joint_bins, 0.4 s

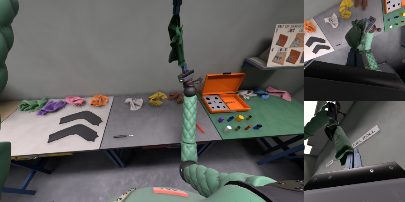R joints 16 0 9 113 135 -36 -104, 757 -258 1315, 43 30 85, 57 -82 1, 2. L joints 124 10 -92 80 122 -99 38, 708 -162 1556, 0 0 -100, -57 -82 0, 3. Torso joints 819. Base. Head -5 44. Camera 146 -9 1582, 71 -6 -70, -9 -100 0

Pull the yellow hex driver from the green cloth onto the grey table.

127 127 129 127 128 126 128 11 128 128 128 128 128 128 128 4 128 128 128 128 128 128
